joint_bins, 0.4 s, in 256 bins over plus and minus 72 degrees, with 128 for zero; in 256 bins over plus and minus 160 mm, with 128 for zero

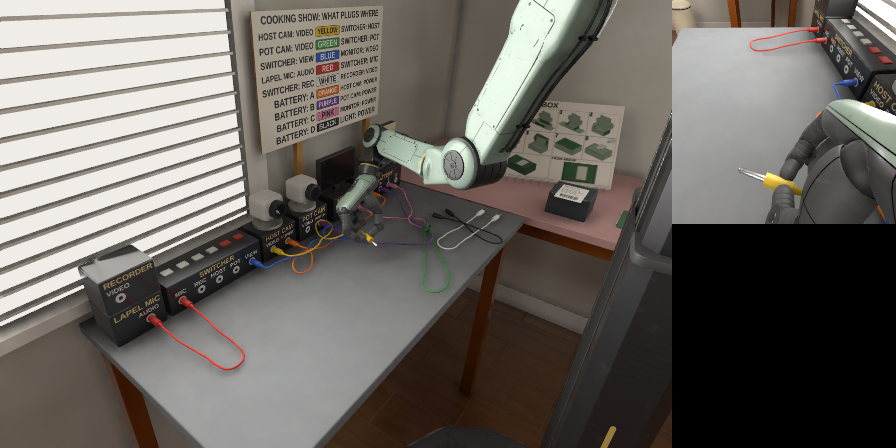R joints 32 16 71 31 -107 -71, 446 -115 71, -47 14 -87, 57 80 -18, 0, tips 22 42 129, 24 68 131, 8 54 76, -14 52 68. Torso joints 805. Base. Camera 24 727 635, 46 -75 -48, -85 -53 1

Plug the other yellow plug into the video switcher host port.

122 110 153 135 151 176 0 128 128 128 128 128 128 128 128 128 128 128 128 128 128 128 128
